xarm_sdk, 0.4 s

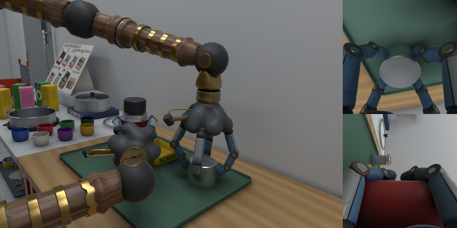R 634 0 113, 20 98 0, 68 -14 72, 24, tips 0 -23 171, 17 -1 170, -2 20 171, -16 1 171. L 788 -148 50, 0 1 -100, -80 60 1, 73, tips 0 47 178, 46 0 178, 0 -46 178, -46 0 178. Camera 490 -713 370, 33 91 -27, 94 -33 4
right.set_servo_cartesian([633.9, -0.1, 113.1, 90.0, -44.1, 168.4])
right.set_gripper_position(103)
right.move_thumb(0.0, -23.2, 171.1)
right.move_index(16.5, -1.1, 169.7)
right.move_middle(-1.7, 20.1, 170.6)
right.move_ring(-16.2, 1.1, 170.9)
left.set_servo_cartesian([787.9, -147.6, 50.5, 179.7, 0.5, -127.0])
left.set_gripper_position(319)
left.move_thumb(0.0, 46.8, 178.3)
left.move_index(46.3, 0.2, 178.0)
left.move_middle(0.5, -46.1, 178.3)
left.move_ring(-46.4, -0.2, 178.2)

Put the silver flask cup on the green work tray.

right.set_servo_cartesian([634.2, -0.1, 110.4, 89.9, -44.7, 168.4])
right.set_gripper_position(38)
right.move_thumb(-3.0, -6.2, 162.0)
right.move_index(-4.0, 17.8, 157.3)
right.move_middle(17.3, 3.5, 161.8)
right.move_ring(0.4, -17.0, 161.4)
left.set_servo_cartesian([788.5, -147.8, 82.8, 179.5, 0.6, -139.3])
left.set_gripper_position(372)
left.move_thumb(0.0, 51.8, 178.3)
left.move_index(52.3, 0.2, 178.0)
left.move_middle(0.5, -52.7, 178.4)
left.move_ring(-52.0, -0.2, 178.2)
